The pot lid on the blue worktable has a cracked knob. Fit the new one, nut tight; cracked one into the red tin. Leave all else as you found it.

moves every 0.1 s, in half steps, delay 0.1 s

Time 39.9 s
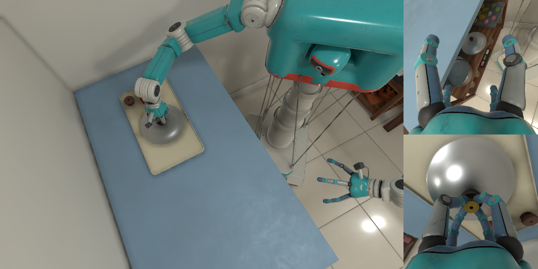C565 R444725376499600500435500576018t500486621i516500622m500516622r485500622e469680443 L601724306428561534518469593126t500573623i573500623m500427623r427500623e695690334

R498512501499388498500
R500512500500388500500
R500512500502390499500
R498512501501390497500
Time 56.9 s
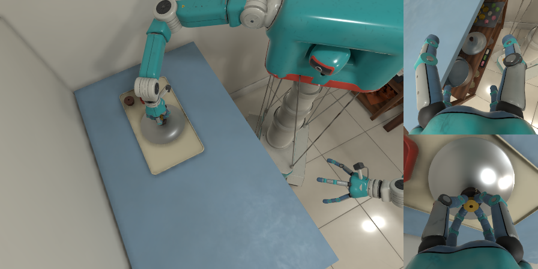C565 R444724376500600500527500404020t500484622i517500623m500517623r484500622e461657445 L601724306428561534518469593126t500573623i573500623m500427623r427500623e695690334

R501502502499392498500
R501502502502392499500
R501502502502390499500
R502502504502390499500
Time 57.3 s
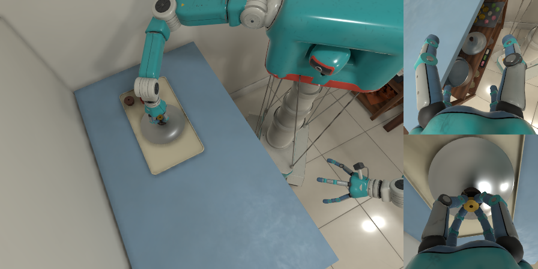C565 R444724376500600500589500454020t500484622i517500623m500517623r484500622e461654445 L601724306428561534518469593126t500573623i573500623m500427623r427500623e695690334

R502502504500392500500
R502502504500392500500
R502502504500390500500
R499502503502390499500
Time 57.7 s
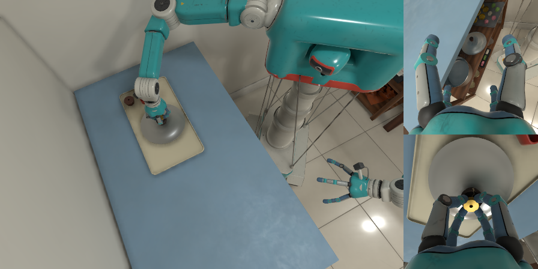C565 R444724376500600500594500533020t500484622i517500623m500517623r484500622e460652444 L601724306428561534518469593126t500573623i573500623m500427623r427500623e695690334

R499502503502392499500
R499502503500398500500
R499502503500436500500
hold
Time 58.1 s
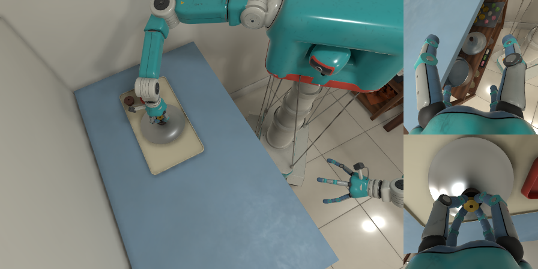C565 R444724376500600500546500589020t500484622i517500623m500517623r484500622e460651444 L601724306428561534518469593126t500573623i573500623m500427623r427500623e695690334

R499502503500496500500
Ri476500486m501477487
hold
Rt500512494i481500491m501482491r517500491
R499500503t500504498i493500497m500493497r506500497
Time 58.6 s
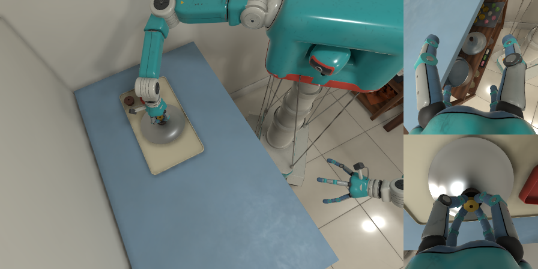C565 R444724376500600500542500591020t500484622i517500623m500517623r484500622e460650444 L601724306428561534518469593126t500573623i573500623m500427623r427500623e695690334

R499498503t500499500i501500500m500501500r499500500
Rt500498500i502500500m500502500r498500500
R499498503500508500500t500497500i503500500m500503500r497500500
R499496503500546500500t500496500i504500500m500504500r497500500
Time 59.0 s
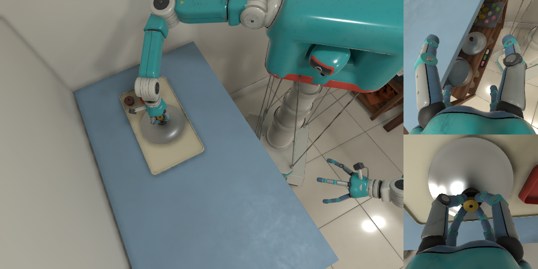C565 R444724376500600500543500591024t500482623i519500623m500519623r482500623e460650444 L601724306428561534518469593126t500573623i573500623m500427623r427500623e695690334

R499494503500586500500t500492500i507500500m500507500r492500500
R500494500500604500500
R500494500500608500500t500496500
R500494500498608501500
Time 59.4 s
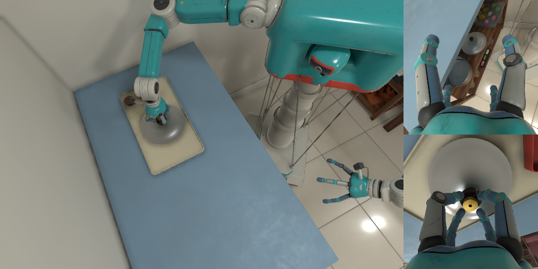C565 R444723376500600500588500548038t500474623i525500623m500525623r475500623e460651444 L601724306428561534518469593126t500573623i573500623m500427623r427500623e695690334

R501494502500610500500
R501494502500610500500
R500494500500608500500
R502496499500608500500
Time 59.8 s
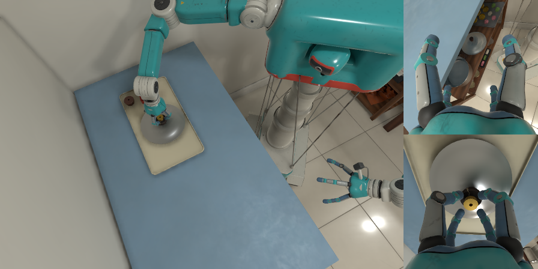C565 R444723376500600500595500467040t500473623i526500623m500526623r473500623e460652445 L601724306428561534518469593126t500573623i573500623m500427623r427500623e695690334

R500496500501608502500
R501498502501608502500
R501498502498608501500
R501498502498608501500
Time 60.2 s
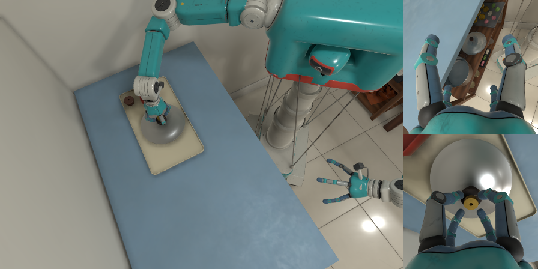C565 R444722376500600500531500405040t500473623i526500623m500526623r473500623e461654445 L601724306428561534518469593126t500573623i573500623m500427623r427500623e695690334

R501498502500610500500
R501498502500610500500
R500498500500608500500
R500498500500608500500
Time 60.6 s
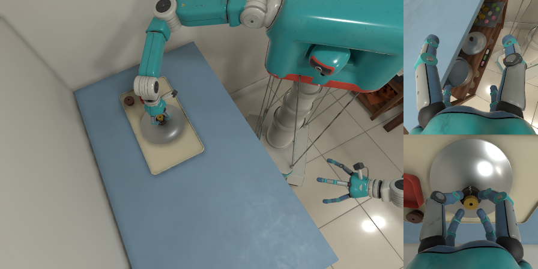C565 R444722376500600500460500408040t500473623i526500623m500526623r473500623e461656446 L601724306428561534518469593126t500573623i573500623m500427623r427500623e695690334

R500498500498608501500
R501498502499608503500
R501498502500608500500
R501496502500608500500
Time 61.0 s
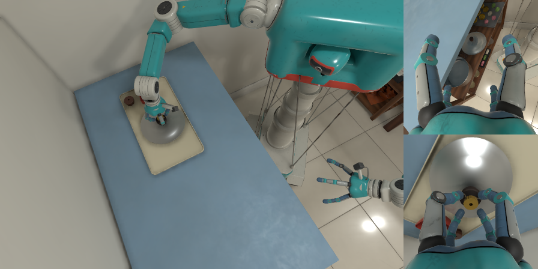C565 R444722376500600500406500466040t500473623i526500623m500526623r473500623e462659446 L601724306428561534518469593126t500573623i573500623m500427623r427500623e695690334

R500496500500608500500
R501498502500610500500
R501498502500610500500
R501498502501608502500
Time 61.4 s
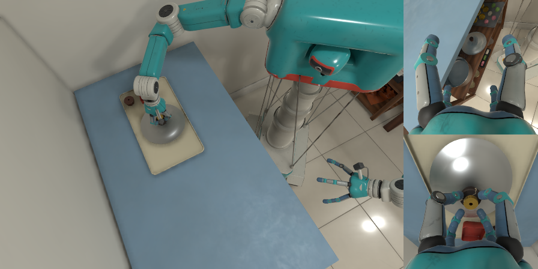C565 R444722376500600500412500547040t500473623i526500623m500526623r473500623e463663446 L601724306428561534518469593126t500573623i573500623m500427623r427500623e695690334

R500498500499608503500
R500498500498608501500
R501498502500600500500
R501498502500562500500
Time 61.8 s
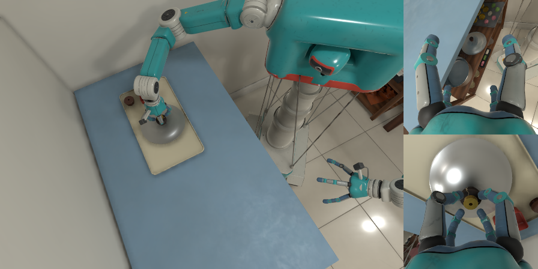C565 R444722376500600500473500596040t500473623i526500623m500526623r473500623e464667446 L601724306428561534518469593126t500573623i573500623m500427623r427500623e695690334

R500498500500522500500
hold
hold
Rt500504500i495500500m500495500r504500500
R501500502
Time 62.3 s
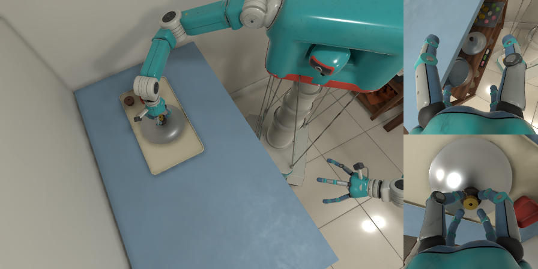C565 R444722376500600500491500600040t500473623i526500623m500526623r473500623e465669446 L601724306428561534518469593126t500573623i573500623m500427623r427500623e695690334

Rt500504500i495500500r504500500
R501500502t500504500i494500500m500495500r505500500
R500500500t500504500i494500500m500495500
R500502500t500504500i494500500m500495500r505500500
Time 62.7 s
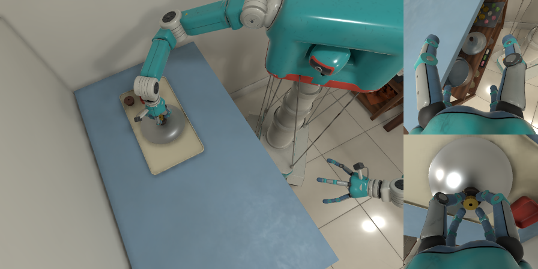C565 R444723376500600500491500600030t500478623i521500623m500521623r478500623e465669446 L601724306428561534518469593126t500573623i573500623m500427623r427500623e695690334

Rt500504500i499500499m500495500r505500500
R501500502t500499500i500500499m500500499r505500500
R501502502501496502500t500505497i489500495m500491495r508500496
R501504502501484502500t500512494i479500490m500482490r516500491
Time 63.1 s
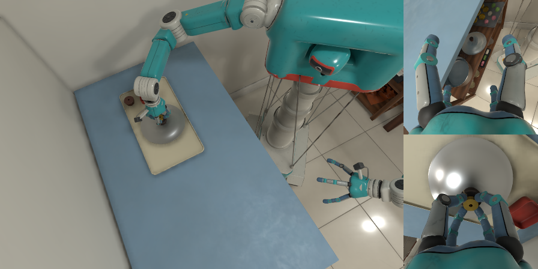C565 R444723376500600500491500600025t500481623i519500624m500519624r481500624e465670446 L601724306428561534518469593126t500573623i573500623m500427623r427500623e695690334

R500502500500446500500t500516492i475500487m500478488r520500488
R500502500499410498500t500516492i474500485m500477487r522500487
R501502502499396498500i475500486
R501502502500392500500
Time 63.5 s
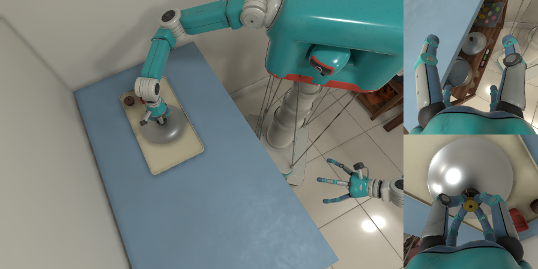C565 R444724376499600500455500589021t500483622i517500623m500517622r483500622e464668446 L601724306428561534518469593126t500573623i573500623m500427623r427500623e695690334

R501502502502390499500
R501502502502392499500
R501502502499392498500
R501502502499390498500
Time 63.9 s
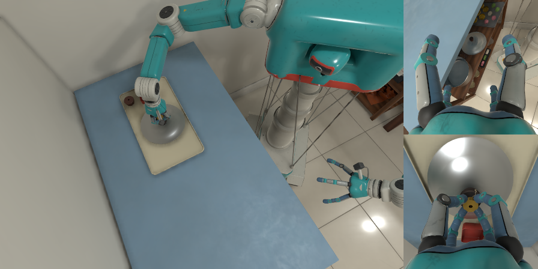C565 R444724376499600500404499528021t500483622i517500623m500517622r483500622e463663446 L601724306428561534518469593126t500573623i573500623m500427623r427500623e695690334

R501502502502390499500
R501502502502392499500
R501502502502392499500
R501502502500392500500
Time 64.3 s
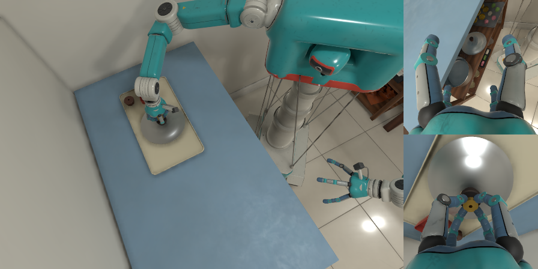C565 R444724376500600499420500440021t500483622i517500623m500517622r483500622e462659446 L601724306428561534518469593126t500573623i573500623m500427623r427500623e695690334

R499502503500392500500
R499502503502390499500
R499502503502390499500
R499502503502392499500
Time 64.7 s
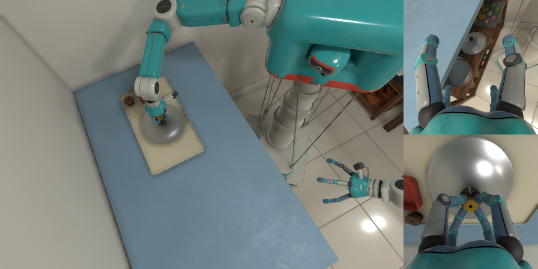C565 R444724376500600500479500402021t500483622i517500623m500517622r483500622e461656445 L601724306428561534518469593126t500573623i573500623m500427623r427500623e695690334

R499502503500392500500m501478488
R499502503500390500500
R499502503500390500500
R498502501502392499500
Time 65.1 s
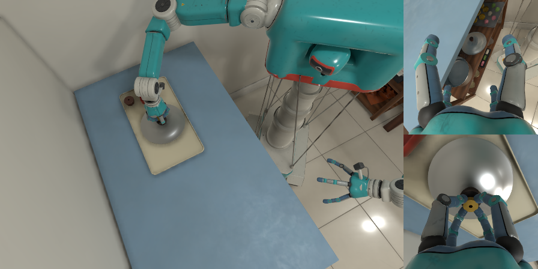C565 R444724376500600500557500418021t500483622i517500623m500517622r483500622e461654445 L601724306428561534518469593126t500573623i573500623m500427623r427500623e695690334

R498502501502392499500
R499502503500392500500
R499502503500392500500
R498502501500390500500
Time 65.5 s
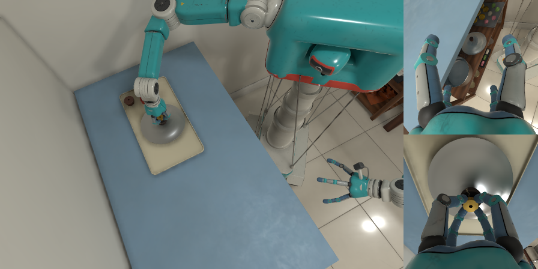C565 R444724376500600500599500485021t500483622i517500623m500517622r483500622e460652444 L601724306428561534518469593126t500573623i573500623m500427623r427500623e695690334

R498502501500390500500
R498500501500392500500
R498500501500392500500
R498502501500398500500m501478488
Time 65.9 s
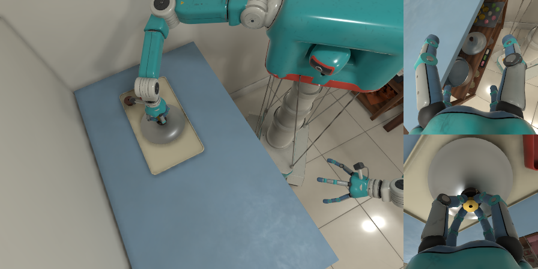C565 R444724376500600501578500562021t500483622i517500623m500517622r483500622e460650444 L601724306428561534518469593126t500573623i573500623m500427623r427500623e695690334

R498502501500436500500m501478488
R498502501500478500500m501478488
Rm501478488
Rm501478488
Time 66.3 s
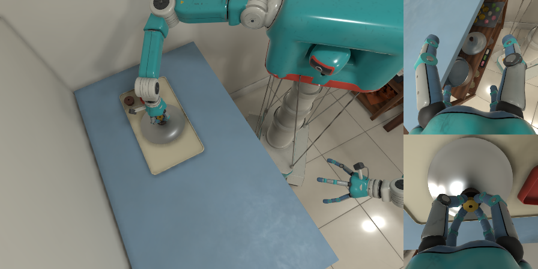C565 R444724376500600500540500592021t500483622i517500623m500517622r483500622e460650444 L601724306428561534518469593126t500573623i573500623m500427623r427500623e695690334

Rt500512494i481500491m501483492r517500491
R500500500t500504499i493500498m500494498r506500498
R500498500t500499500i501500500m500501500r499500500
Rt500498500i502500500m500502500r498500500
R499498503500508500500t500497499i503500499m500503499r497500499
R499496503500546500500t500496500i504500500m500503500r496500500
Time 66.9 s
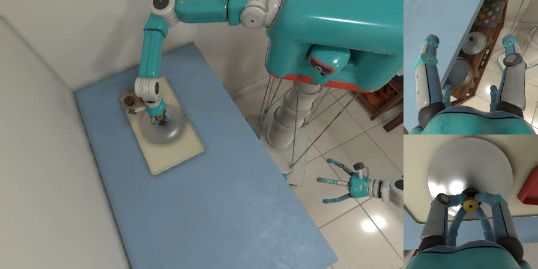C565 R444724376500600500541500591025t500481623i519500623m500519623r481500623e460649444 L601724306428561534518469593126t500573623i573500623m500427623r427500623e695690334

R500494500500586500500t500494500i507500499m500506500r493500500
R500494500500604500500t500495501i506500500m500506501r494500501
R500494500498608501500
R501494502498608501500
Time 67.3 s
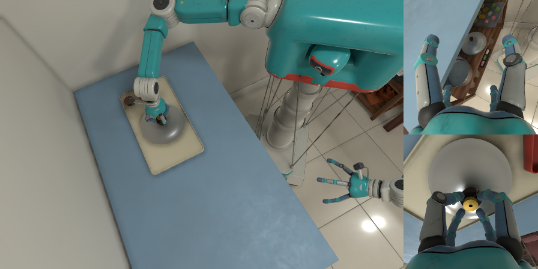C565 R444723376500600500592500540038t500475623i525500623m500525623r474500623e460650444 L601724306428561534518469593126t500573623i573500623m500427623r427500623e695690334

R501494502500610500500t500499500
R501494502500610500500
R500494500500608500500
R501496502500608500500
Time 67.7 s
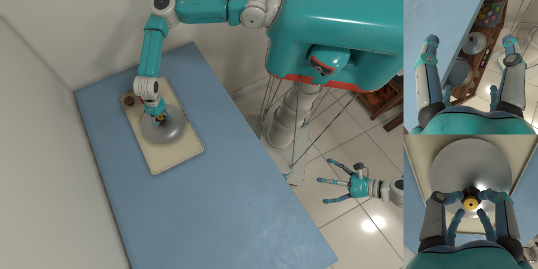C565 R444722376500600500595500469039t500474623i526500623m500526623r473500623e460651445 L601724306428561534518469593126t500573623i573500623m500427623r427500623e695690334

R501498502500608500500
R500498500500610500500
R500498500501610502500
R500496500501608502500
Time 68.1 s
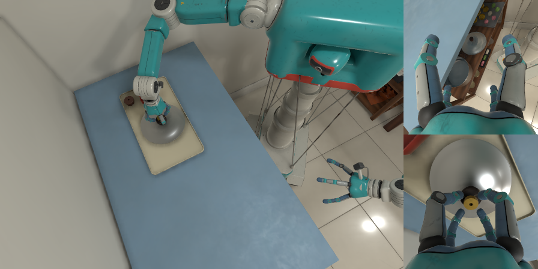C565 R444722376501600500542500409039t500474623i526500623m500526623r473500623e460652445 L601724306428561534518469593126t500573623i573500623m500427623r427500623e695690334

R501496502498608501500
R501498502498610501500
R501498502500610500500
R500498500500608500500
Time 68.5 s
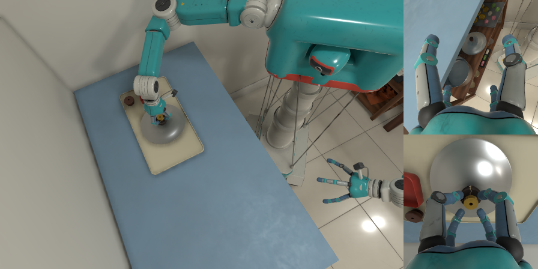C565 R444722376500600500462500408039t500474623i526500623m500526623r473500623e461654446 L601724306428561534518469593126t500573623i573500623m500427623r427500623e695690334

R500498500500608500500
R501498502498608501500
R501498502498610501500
R501498502500608500500
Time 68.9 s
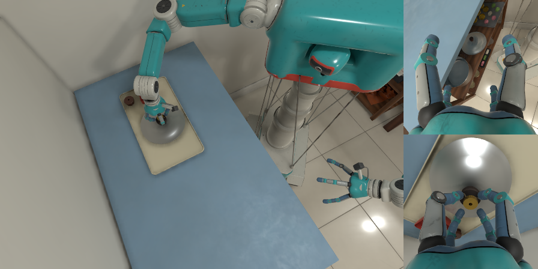C565 R444722376500600499406500465039t500474623i526500623m500526623r473500623e461657446 L601724306428561534518469593126t500573623i573500623m500427623r427500623e695690334

R501498502500608500500
R500498500500608500500
R501498502500610500500
R500498500501610502500
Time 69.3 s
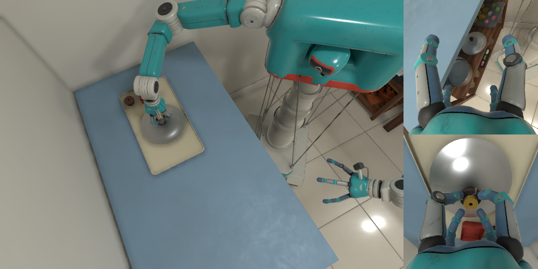C565 R444722376500600500411500545039t500474623i526500623m500526623r473500623e462660446 L601724306428561534518469593126t500573623i573500623m500427623r427500623e695690334

R501496502501608502500
R500496500498610501500
R501498502500602500500
R501498502500562500500e502506499
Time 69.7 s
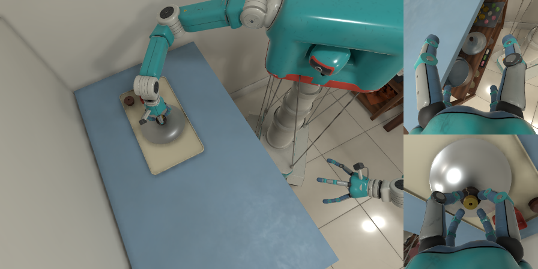C565 R444722376500600500473500596039t500474623i526500623m500526623r473500623e463664446 L601724306428561534518469593126t500573623i573500623m500427623r427500623e695690334

R500498500501522502500
hold
hold
Rt500504500i496500500m500496500r504500500
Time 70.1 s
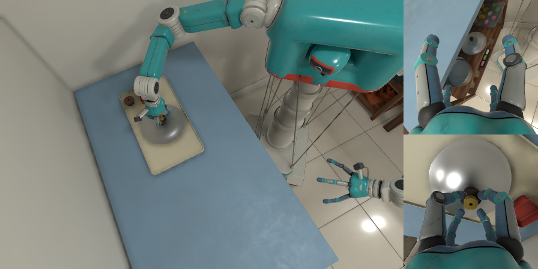C565 R444722376499600501491499600039t500474623i526500623m500526623r473500623e463665446 L601724306428561534518469593126t500573623i573500623m500427623r427500623e695690334

R501500502499498498500t500505500m500495500r505500500
R499502503i496500500m500495500r505500500
R499502503t500505500i495500500m500495500r505500500
R501502502498500501500t500505500m500495500r505500500
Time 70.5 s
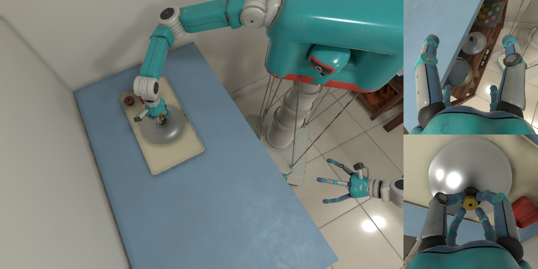C565 R444723376500600500490500600030t500478623i522500623m500522623r478500623e464665446 L601724306428561534518469593126t500573623i573500623m500427623r427500623e695690334

Rt500505500i495500500m500495500r505500500
R501500502t500503500i495500500m500495500r505500500
Rt500499500i495500500m500495500r505500500
R501502502500494500500t500504498i495500498m500495498r505500498
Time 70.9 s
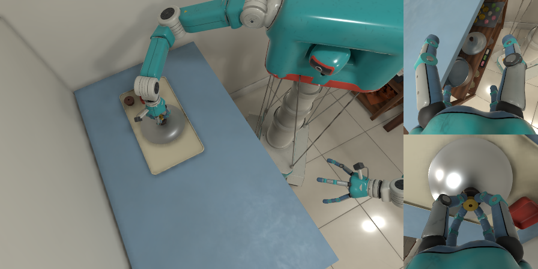C565 R444723376500600500490500600022t500482624i518500624m500517624r482500624e464666446 L601724306428561534518469593126t500573623i573500623m500427623r427500623e695690334

R501502502500482500500t500511495i487500493m500486493r514500493
R500504500499448498500t500517491i479500487m500478486r522500486
R500504500501412497500t500518491i477500486m500477486r523500486
R501504502500394500500t500517491m500477486
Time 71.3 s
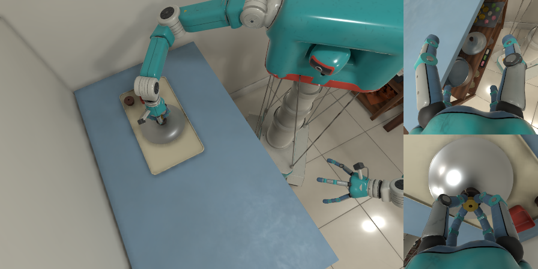C565 R444724376500600499463501593019t500483623i516500622m500516623r484500623e464665446 L601724306428561534518469593126t500573623i573500623m500427623r427500623e695690334

R501504502500390500500
R501504502502390499500t500516491
R501504502502390499500
R501502502499390498500
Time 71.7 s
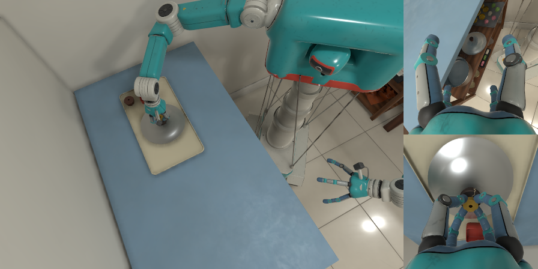C565 R444724376500600500407500537019t500483623i516500622m500516623r484500623e462661446 L601724306428561534518469593126t500573623i573500623m500427623r427500623e695690334

R501502502501390497500
R501504502502390499500
R501502502500390500500
R501502502500390500500
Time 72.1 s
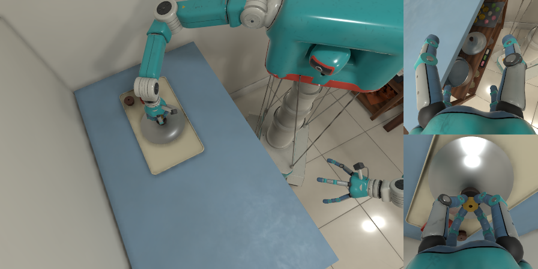C565 R444724376500600500410500457019t500483623i516500622m500516623r484500623e462658445 L601724306428561534518469593126t500573623i573500623m500427623r427500623e695690334

R501502502502390499500
R499502503502390499500
R499502503502390499500
R500502504500390500500
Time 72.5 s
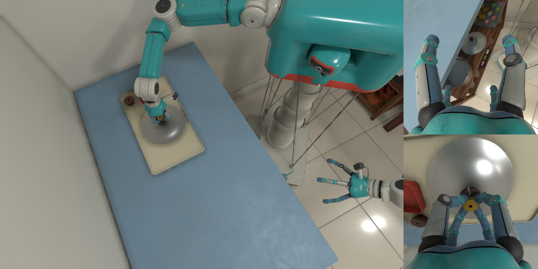C565 R444724376500600501480500402019t500483623i516500622m500516623r484500623e461655445 L601724306428561534518469593126t500573623i573500623m500427623r427500623e695690334

R500502504500390500500
R499502503502390499500
R499502503502390499500
R499502503502392499500
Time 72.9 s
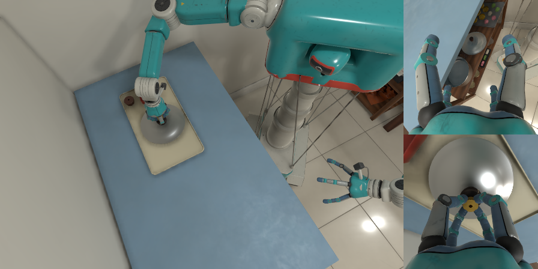C565 R444724376500600500550500414019t500483623i516500622m500516623r484500623e460653445 L601724306428561534518469593126t500573623i573500623m500427623r427500623e695690334

R499502503502390499500
R499502503500390500500
R499502503500390500500
R499502503500390500500
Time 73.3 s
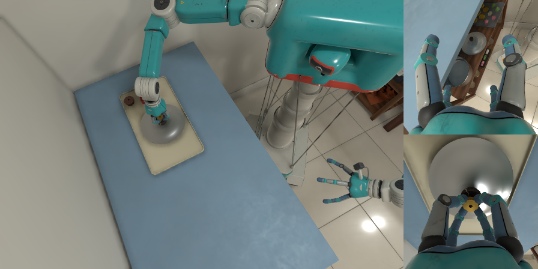C565 R444724376499600500597501478019t500483623i516500622m500516623r484500623e460651444 L601724306428561534518469593126t500573623i573500623m500427623r427500623e695690334

R499502503502390499500
R499502503502390499500
R498502501500390500500
R498502501500392500500
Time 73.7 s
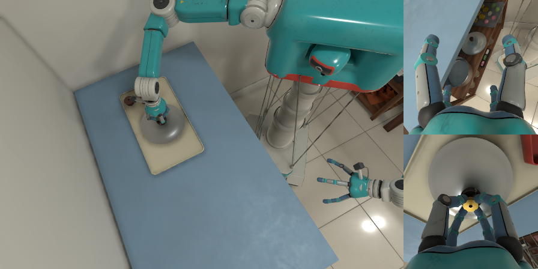C565 R444723376500600500582500557019t500483623i516500622m500516623r484500623e460649444 L601724306428561534518469593126t500573623i573500623m500427623r427500623e695690334

R499502503500398500500
R499502503500436500500
R498502501500476500500
hold
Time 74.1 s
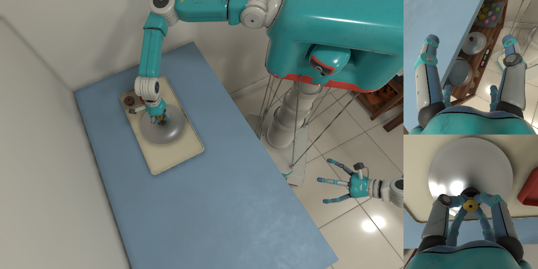C565 R444723376500600499537501593019t500483623i516500622m500516623r484500623e460648444 L601724306428561534518469593126t500573623i573500623m500427623r427500623e695690334

hold
Rt500512494i483499491m500482490r518499490
R498500501t500504498i494500497m500493497r506500497
R498498501t500499500i501500500m500501500r499500500
R500498500500508500500t500498500i502500500m500502500r498500500
R501496502500548500500t500497500i503500500m500503500r497500500
R501496502500588500500t500496500i504500500m500504500r497500500
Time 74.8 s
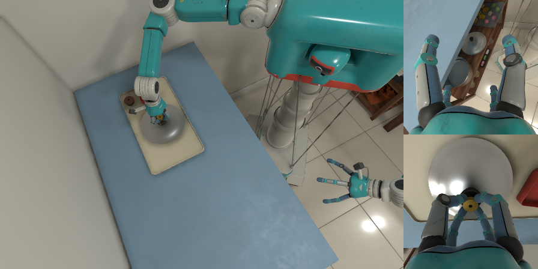C565 R444723376500600499538501592023t500481623i518500623m500518623r482500623e460648444 L601724306428561534518469593126t500573623i573500623m500427623r427500623e695690334

R500494500500606500500t500493500i507500500m500508500r492500500
R500494500500608500500
R500494500498610501500r495500500
R501494502498610501500
